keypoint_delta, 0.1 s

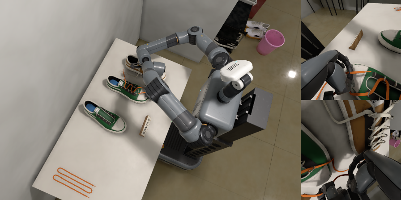R 173 1378 602, 27 48 -83, 39 74 56, 0, tips 17 39 108, 24 50 110, 6 45 64, -14 43 56. L 123 1380 547, -47 88 9, -46 -33 82, 0, tips 17 -39 107, 24 -50 108, 6 -45 64, -14 -43 56. Base. Camera 1452, 10 93 34, 99 -11 0

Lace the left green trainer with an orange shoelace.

R496500497498508504498507505t501505498i500494497m500500500r500500500 L497512492496496512492496510t501494497i500505497m500500500r500500500 B500500500
